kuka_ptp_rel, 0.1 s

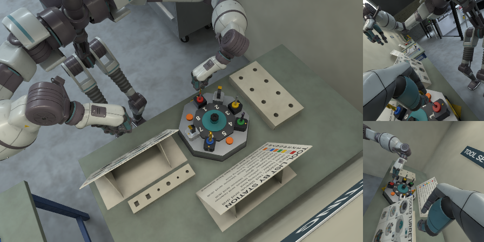R joints 115 65 -62 120 99 -76 8, 600 -201 431, 1 0 -100, 64 77 1, 10, tips 21 37 153, 23 79 155, 9 55 93. L joints 82 61 -53 111 116 -80 -61, 578 210 211, -3 -13 -99, 26 96 -13, 0, tips 22 -47 153, 25 -71 155, 9 -55 82. Torso joints 455. Base. Camera 1031 -276 1164, -37 28 -89, 71 70 -7

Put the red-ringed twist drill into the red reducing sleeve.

L: PTP_REL {A1 -0.15, A2 -0.05, A3 -0.05, A4 -0.04, A5 -0.12, A6 0.11, A7 -0.11}
L: GRIP(0.6)
